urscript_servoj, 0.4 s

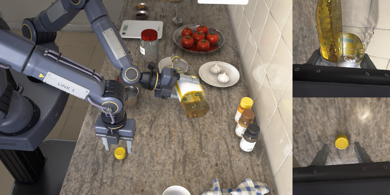R joints -5 27 -12 98 -18 54 -81, 469 -271 43, 0 0 -100, 100 -7 0, 60. L joints -31 62 -1 81 55 -50 37, 695 -43 96, 96 8 -28, 29 -3 96, 72. Torso joints 522. Camera 613 -746 746, -8 70 -71, 100 9 -2
servoj([-0.0847, 0.4747, -0.2048, 1.7171, -0.3176, 0.9496, -1.4117]) # right
rq_move(115) # right
servoj([-0.5384, 1.0829, -0.0156, 1.4156, 0.9575, -0.8770, 0.6376]) # left
rq_move(87) # left
set_torso([0.522])

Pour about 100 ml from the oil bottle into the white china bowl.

servoj([-0.0616, 0.5270, -0.2072, 1.7402, -0.3232, 0.8689, -1.4083]) # right
servoj([-0.5179, 1.0454, 0.0122, 1.4471, 0.8842, -0.8839, 0.7782]) # left
rq_move(99) # left
